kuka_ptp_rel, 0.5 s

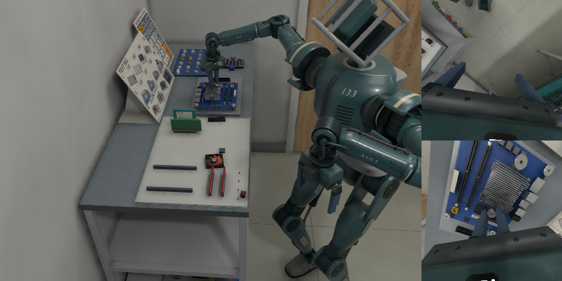R joints 79 114 -91 87 -85 79 -121, 195 -675 942, 0 -1 -100, 100 7 0, 19. L joints 106 58 -84 108 105 -106 53, 413 262 1115, 0 0 -100, 0 100 0, 110. Torso joints 410. Base. Camera 1015 811 1916, -37 -70 -62, -87 50 -4

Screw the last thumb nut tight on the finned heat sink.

R: PTP_REL {A1 -0.87, A2 0.08, A3 0.32, A4 0.17, A5 0.29, A6 -0.63, A7 64.46}
R: GRIP(8.8)
L: PTP_REL {A1 -0.02, A2 0.04, A3 -0.02, A4 0.07, A5 -0.02, A6 0.04, A7 0.02}
